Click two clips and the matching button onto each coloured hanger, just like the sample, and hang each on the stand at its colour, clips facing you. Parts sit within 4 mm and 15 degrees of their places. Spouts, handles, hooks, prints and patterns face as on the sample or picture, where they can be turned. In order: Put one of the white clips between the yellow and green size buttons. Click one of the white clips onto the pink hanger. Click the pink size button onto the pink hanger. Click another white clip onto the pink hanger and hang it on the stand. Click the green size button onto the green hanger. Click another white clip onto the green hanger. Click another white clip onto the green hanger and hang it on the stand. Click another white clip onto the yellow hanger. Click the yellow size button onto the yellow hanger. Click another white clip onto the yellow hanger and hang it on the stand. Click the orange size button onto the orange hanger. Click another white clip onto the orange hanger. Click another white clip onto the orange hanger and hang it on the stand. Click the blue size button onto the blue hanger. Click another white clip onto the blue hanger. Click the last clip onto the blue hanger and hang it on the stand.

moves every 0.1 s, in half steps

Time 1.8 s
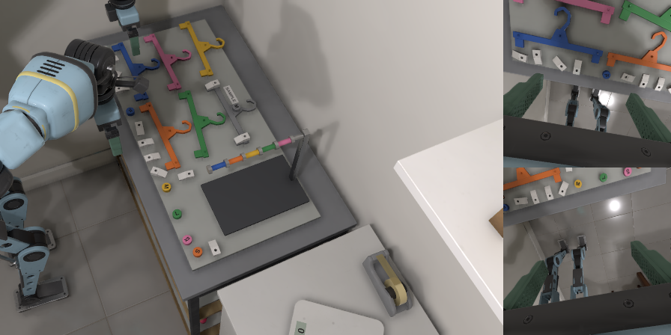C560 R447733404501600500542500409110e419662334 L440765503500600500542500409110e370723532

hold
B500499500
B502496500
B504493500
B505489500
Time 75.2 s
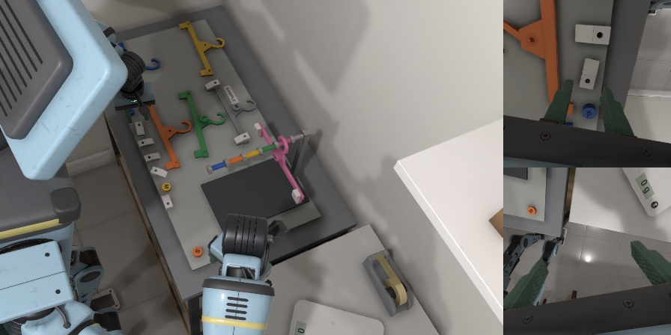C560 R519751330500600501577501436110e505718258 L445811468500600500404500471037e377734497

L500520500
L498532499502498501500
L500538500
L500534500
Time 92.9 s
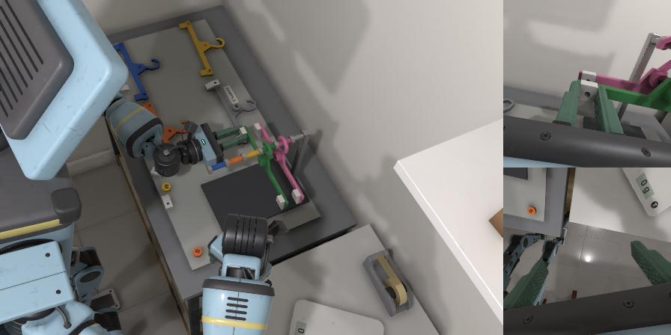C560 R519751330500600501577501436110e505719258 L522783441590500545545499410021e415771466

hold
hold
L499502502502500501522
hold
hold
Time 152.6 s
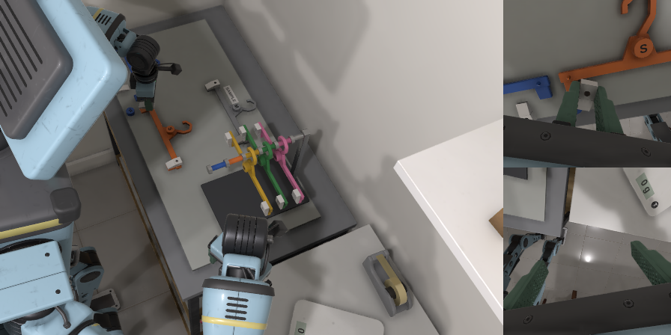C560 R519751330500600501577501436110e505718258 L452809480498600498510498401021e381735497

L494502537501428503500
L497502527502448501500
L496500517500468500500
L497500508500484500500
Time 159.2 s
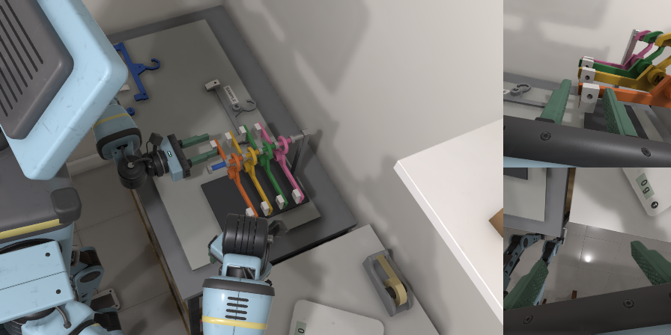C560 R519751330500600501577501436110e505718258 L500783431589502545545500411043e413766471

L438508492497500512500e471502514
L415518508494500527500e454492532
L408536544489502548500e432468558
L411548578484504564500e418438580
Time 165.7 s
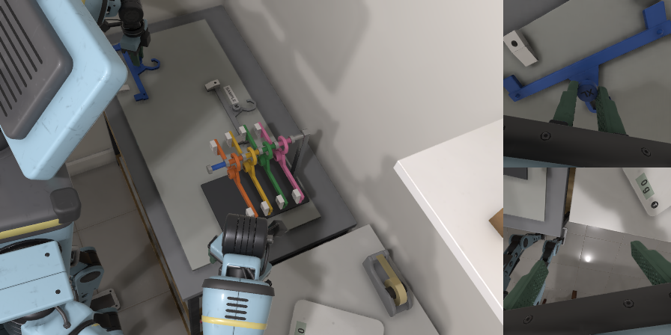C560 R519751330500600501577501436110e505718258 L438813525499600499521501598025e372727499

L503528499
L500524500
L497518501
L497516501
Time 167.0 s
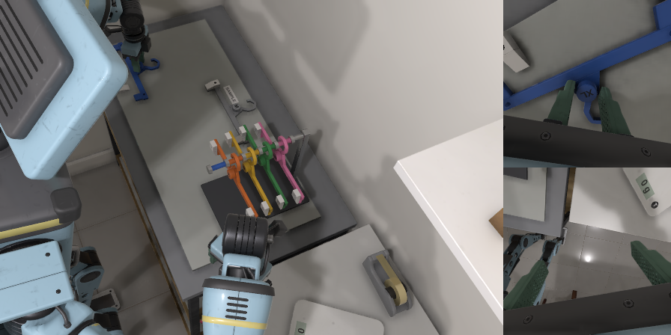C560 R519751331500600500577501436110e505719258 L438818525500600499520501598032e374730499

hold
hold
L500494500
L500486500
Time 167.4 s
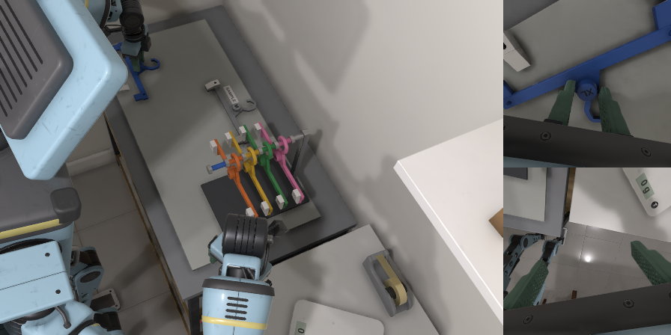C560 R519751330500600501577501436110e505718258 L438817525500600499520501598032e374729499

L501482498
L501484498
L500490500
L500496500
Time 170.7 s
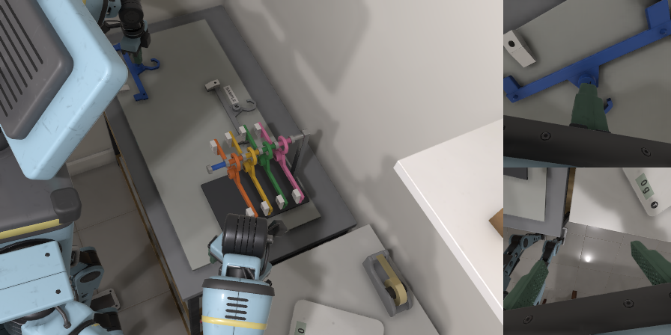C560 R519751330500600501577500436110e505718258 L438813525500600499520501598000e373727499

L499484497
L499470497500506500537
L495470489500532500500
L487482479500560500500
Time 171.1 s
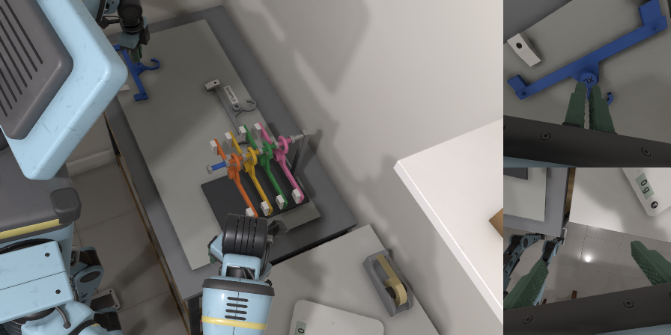C560 R519751330500600501577501436110e505718258 L438809524500600499530501595015e371725499

L485494473500580500500
L482502469502590501500
L484506467502594501500
L482508469500596500500
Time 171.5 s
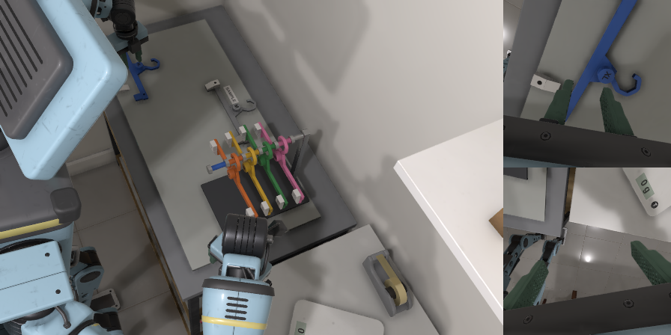C560 R519751330500600501577501436110e505718258 L434808517500600500581501558037e366723499

L482508469500596500500
L482506469500596500500
L485506468500596500500
L484506467500596500500
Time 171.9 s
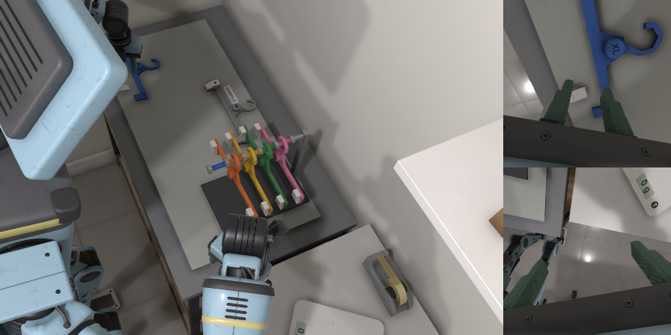C560 R519751330500600501577501436110e505718258 L431809511500600500599500490037e362722498

L484506467502594501500e487488498
L484506467502594501500
L486506471500588500500
L485506473499580502500
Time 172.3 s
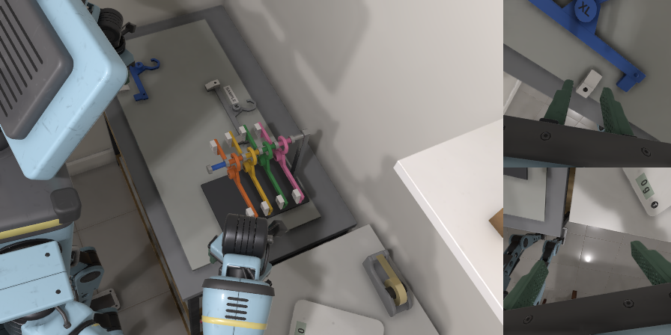C560 R519751330500600501577501436110e505718258 L427811504500600500570500429037e358720497

L489504481502560501500
L493502488502538501500
L496500495500518500500
L498500499
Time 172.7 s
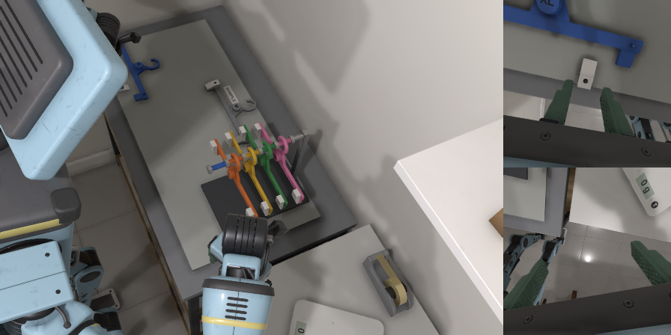C560 R519751330500600501577501436110e505718258 L425811501500600500544500410037e357720497

hold
hold
L500510500
L500520500
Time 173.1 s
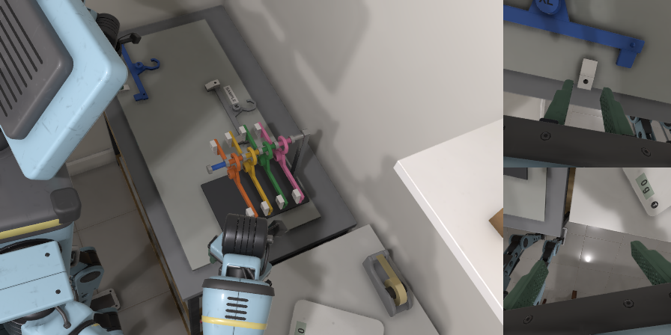C560 R519751330500600501577501436110e505718258 L425812501500600500544500410037e357720497

L499532502
L499538502499500502500
L500534500
L500524500
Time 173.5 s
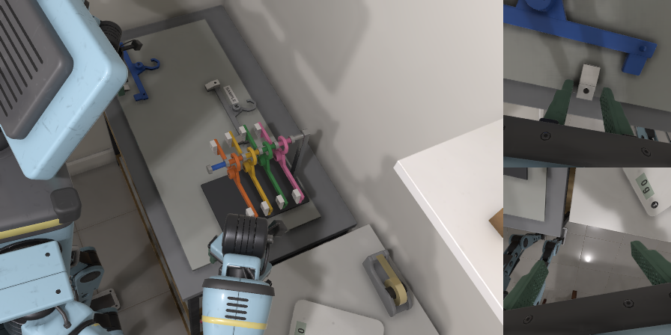C560 R519751330500600500577501436110e505718258 L425819501499600500544500410037e360723497

L500512500
hold
hold
L500500500500500500463
hold
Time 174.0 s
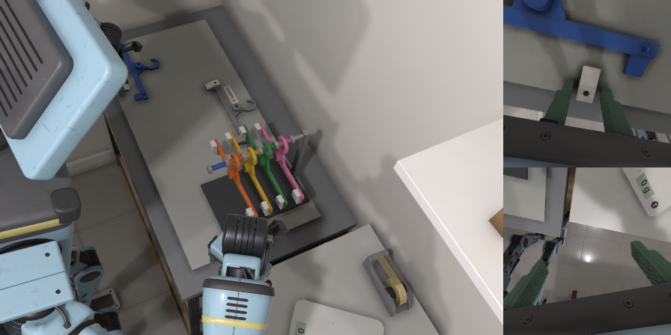C560 R519751330500600501577501436110e505718258 L425820501500600500544500410030e360724497

hold
hold
hold
hold
L500486500
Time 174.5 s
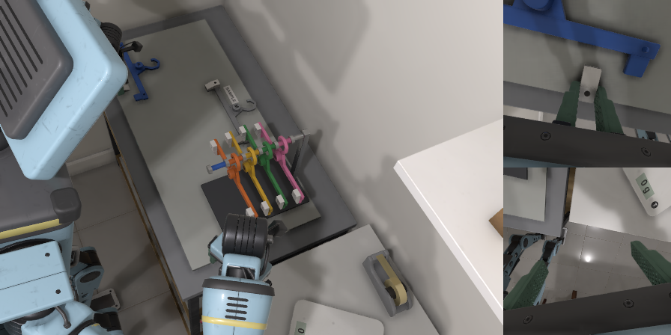C560 R519751330500600500577501436110e505718258 L425820501499600500544500410021e360724497

L500468500500502500500
L503444499500514500500
L507432497500532500500
L514452497500558500500
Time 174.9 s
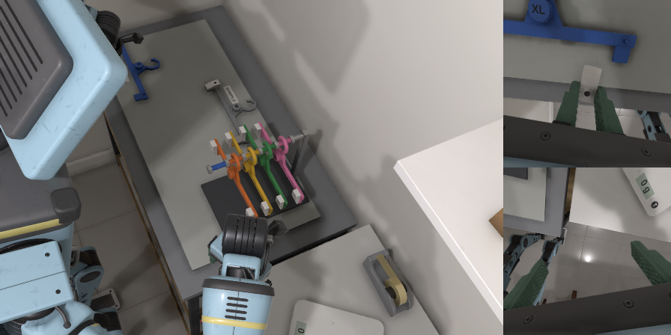C560 R519751330500600501577501436110e505718258 L426808501500600500528500404021e357720497

L517484497499578502500
L518500498500586500500
L518502498502586501500
L519504496502588501500e523502506
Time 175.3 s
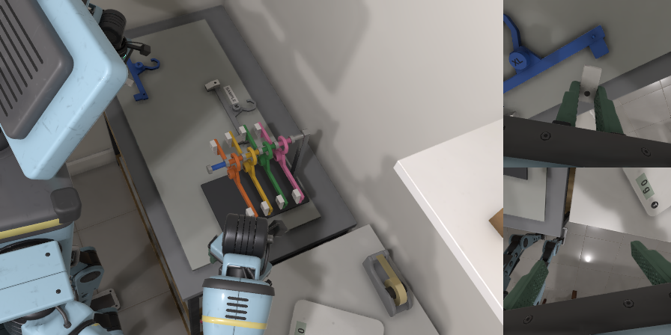C560 R519751330500600500577501436110e505718258 L430808500499600500465499406021e359721498

L519504496500588500500
L521502497500588500500
L519504496500588500500
L519504496500588500500
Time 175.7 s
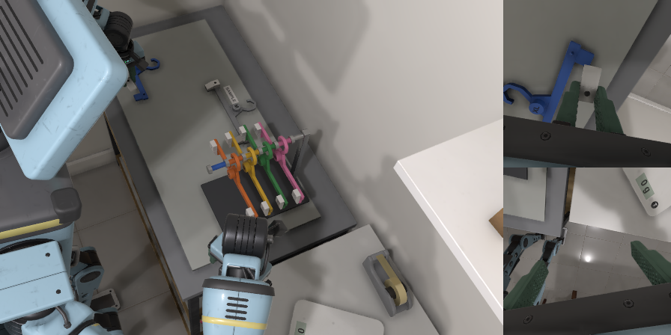C560 R519751330500600500577501436110e505719258 L434808499499600499415499447021e364722498

L519504496500588500500
L519502496502588501500
L519502496502588501500
L519502496500588500500
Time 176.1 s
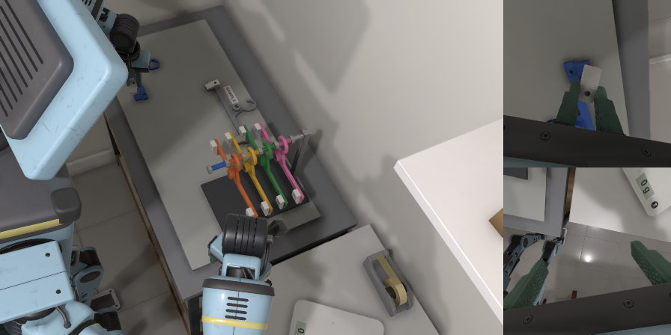C560 R519751330500600501577501436110e505719258 L439809498499600500401499510021e368724499

L518504498500588500500
L519504496500588500500e518500502
L519504496500586500500e522498503
L518502498500580500500
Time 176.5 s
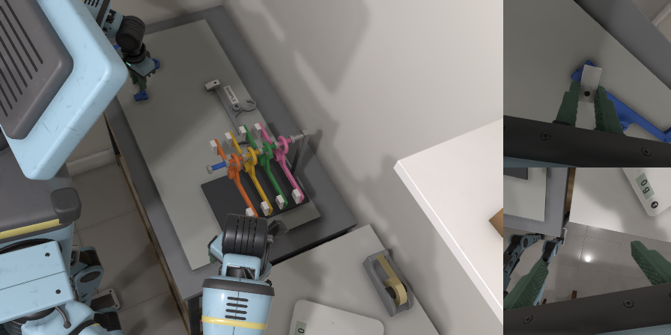C560 R519751330500600500577501436110e505718258 L443810498499600500427500568021e372724499

L517502497500572500500
L511500498500552500500
L506500499500532500500
L503500499
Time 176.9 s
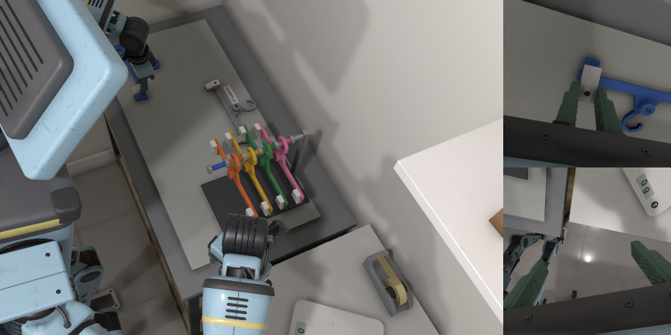C560 R519751330500600500577501436110e505719258 L445810497499600500454500589021e374725499

L503500499500504500500
hold
hold
L499510502
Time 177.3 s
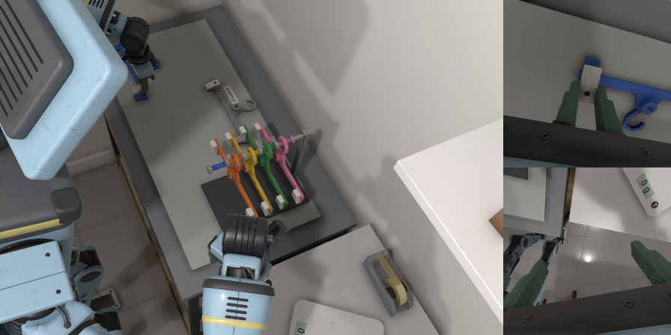C560 R519751330500600501577501436110e505719258 L445810497499600500454500589021e375725500

L497520501500502500500
L498526499
L498528499
L498524499
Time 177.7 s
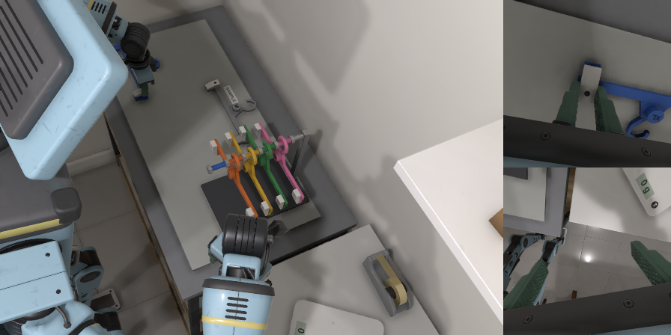C560 R519751330500600501577501436110e505719258 L445816497499600500455500589021e376727499

L498518499
L498516499
L500520500
L500520500
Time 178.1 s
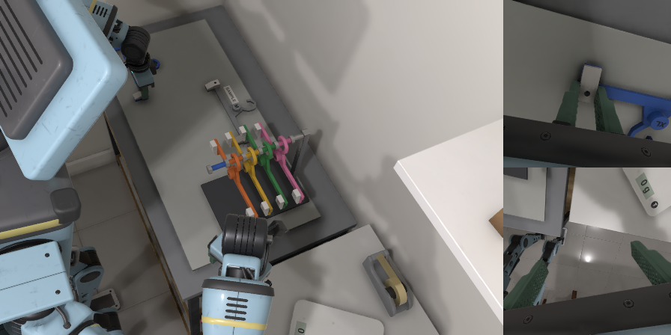C560 R519751330500600501577501436110e505718258 L445818497499600500455500589021e377728499

L500526500
L500530500
L500532500
hold
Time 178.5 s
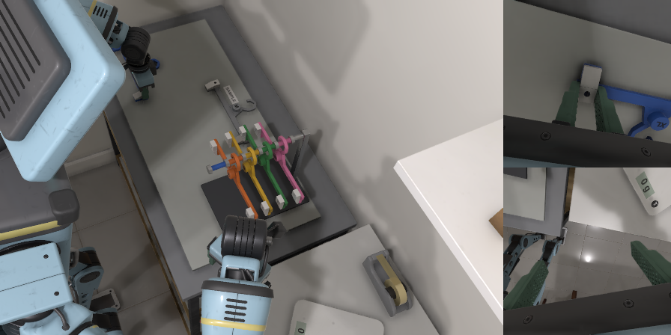C560 R519752330500600501577501436110e505719258 L445819497499600500455499589021e377729499

L498530499498502499500
hold
hold
L498520499
L498514499
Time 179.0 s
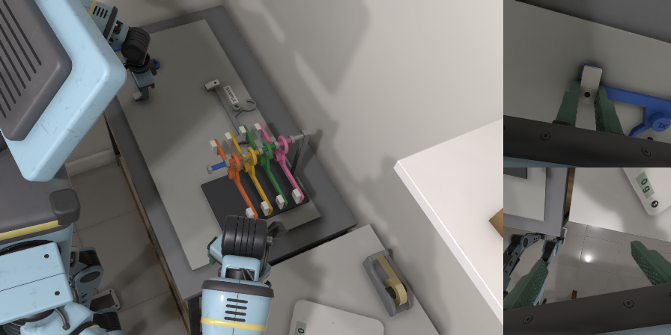C560 R519751330500600501577501436110e505719258 L445819497499600500455500589021e377729499

L498508499
L498502499500500500511
hold
hold
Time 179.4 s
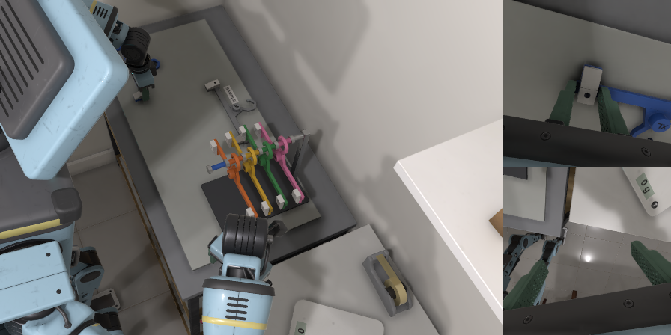C560 R519751330500600500577501436110e505719258 L445819497499600500455500589032e377729499

L500500500
hold
hold
L500488500
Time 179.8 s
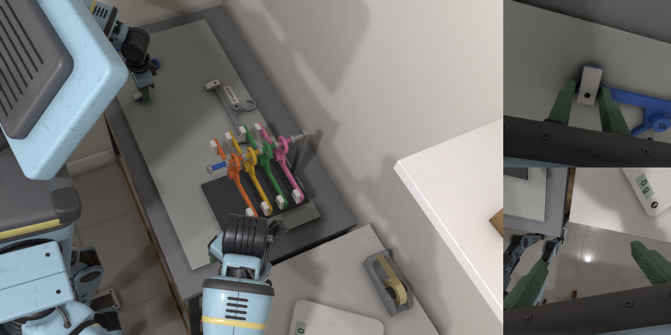C560 R519751330500600501577500436110e505719258 L445819497499600500455500589032e376729499

L498472503500498500495
L488450514500488500500
L474440528500472500500
L452460554500448500500
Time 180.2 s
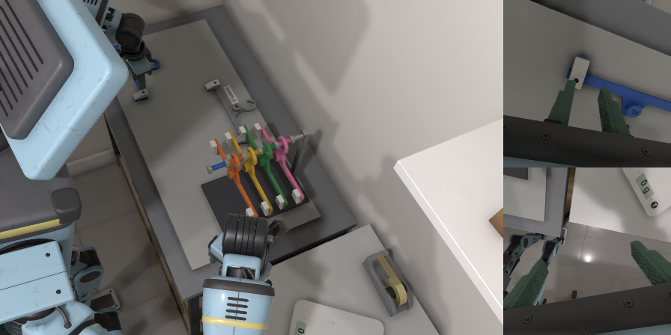C560 R519751330500600501577501436110e505718258 L442810500500600500446500584032e371724499

L431490577500426500500
L424506588498416499500
L424510588498416499500
L424510588500416500500
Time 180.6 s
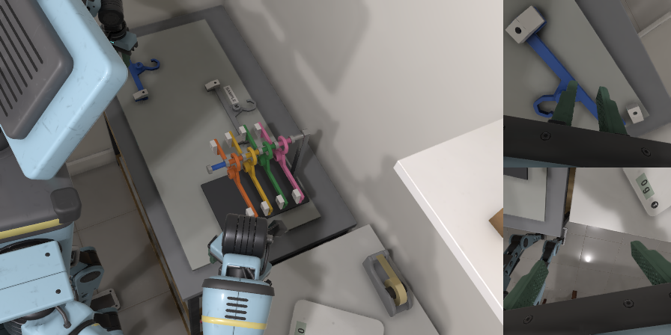C560 R519751330500600501577501436110e505719258 L425809520500600499406500533027e360720498

L426508585500416500500
L430508578501422498500
L439508570503434499500
L457506550500452500500
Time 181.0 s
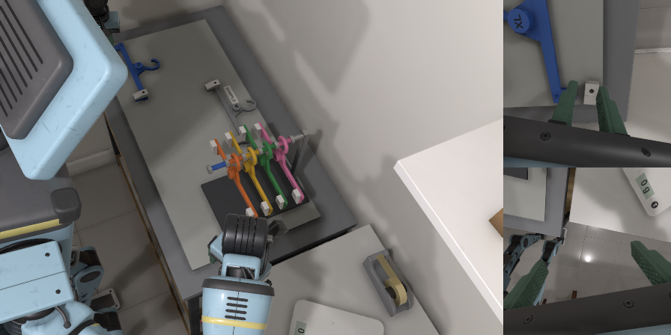C560 R519751330500600501577501436110e505719258 L411811536501600500402501479027e355719497

L474502531500470500500
L489502512
L495502504502496501500
hold
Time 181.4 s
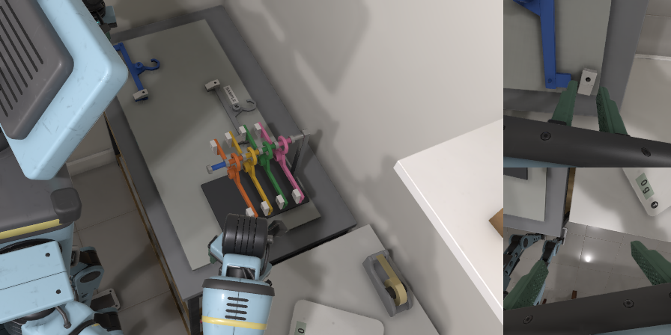C560 R519751330500600501577501436110e505719258 L408811539501600500405501469027e355719497

hold
L499518497499502502503
L501538496
L499544497
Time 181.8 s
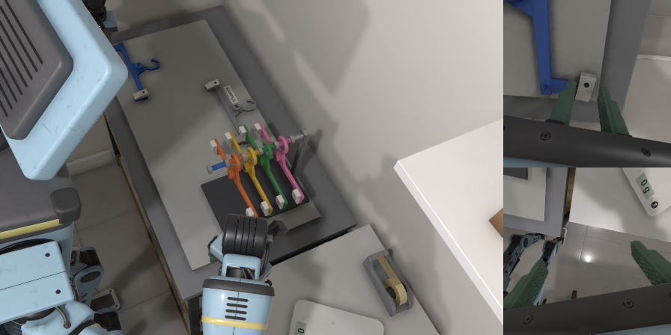C560 R519751330500600501577501436110e505719258 L408815539500600500405500470030e357720497

L500538500
L500522500e512504503
hold
hold
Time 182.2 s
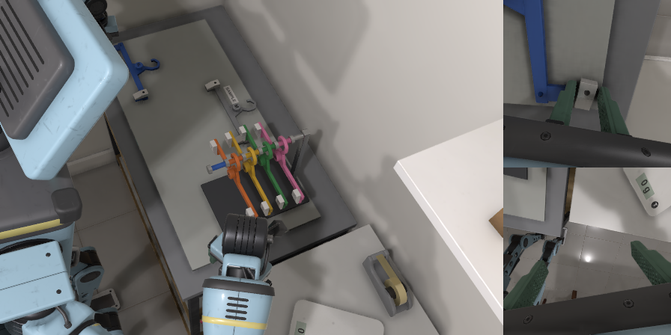C560 R519751330500600501577501436110e505719258 L408820539500600500405500470030e359722497

L498500499500500500471
hold
hold
hold
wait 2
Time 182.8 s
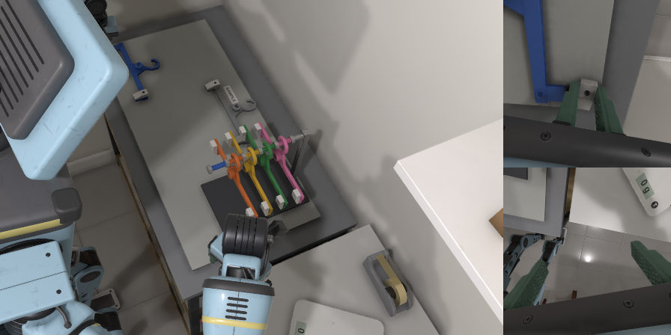C560 R519751330500600501577501436110e505719258 L408820538500600500405500470021e359722497

L500488500
L502472501500498500500
L503446502500488500500
L507432504500472500500
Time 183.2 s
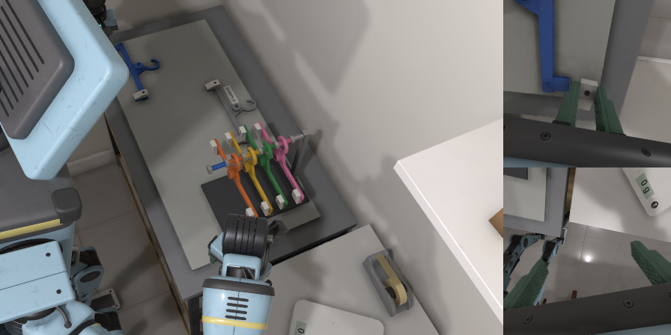C560 R519751330500600500577501436110e505719258 L409812539500600500407500464021e357720497

L513452509498448499500
L518482512497426501500
L522500515499416502500
L523504516500416500500
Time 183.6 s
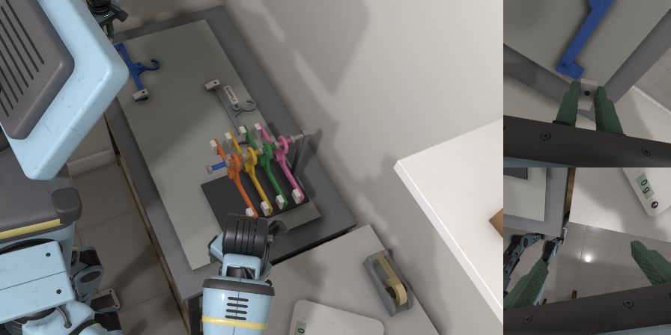C560 R519751330500600500577501436110e505719258 L413808542499600500439499421021e358719497

L522506515500416500500
L521506512500416500500
L522506515500416500500e528506505
L522506515500416500500e530504506
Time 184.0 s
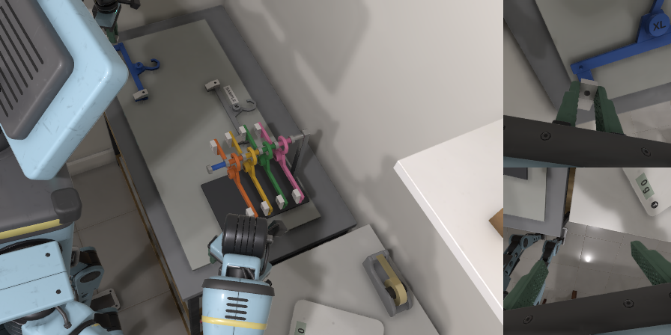C560 R519751330500600501577500436110e505719258 L417809545499600499497499400021e364722499

Re499494497 L520504513500424500500
L517504511500434500500
L513500509500452500500
L507502504500470500500
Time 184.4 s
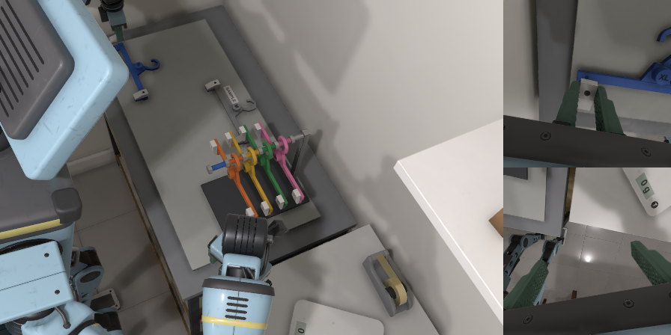C560 R519751330500600501577501436110e505718258 L421810547499600499540500408021e369723499

L503502502500486500500
hold
hold
hold
L498510499
